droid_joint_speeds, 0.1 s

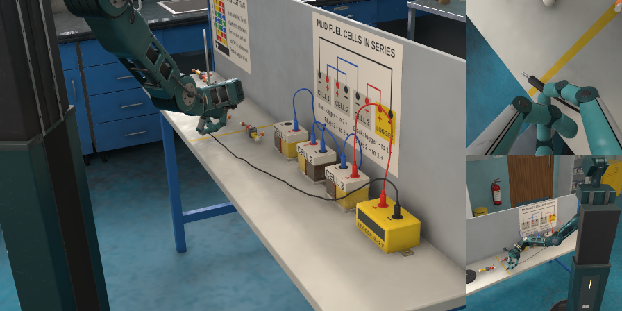R joints -70 31 49 73 -59 89, 121 568 37, -33 39 -86, 57 -64 -51, 14, tips 0 30 106, 7 4 149, -8 4 149. Torso joints 697. Base. Camera 603 -1206 743, -20 89 -40, 98 19 -7

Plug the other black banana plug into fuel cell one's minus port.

[0.11, 0.25, 0.51, -0.86, -0.72, 0.28, 0.92, 0.000, 0.000, 0.000, 0.000, 0.000, 0.000, 0.000, 0.000, 0.000, 0.000, 0.000, 0.000, 0.00]
